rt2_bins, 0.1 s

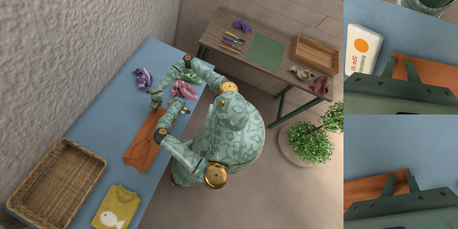R 485 -192 16, -1 0 -100, -17 -99 0, 31. L 330 -159 17, 0 0 -100, 17 99 0, 31. Base. Camera 340 382 1148, 1 -44 -90, -96 -26 12

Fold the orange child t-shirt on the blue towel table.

0 128 129 128 128 128 128 195 128 129 128 128 128 128 195 128 128 128
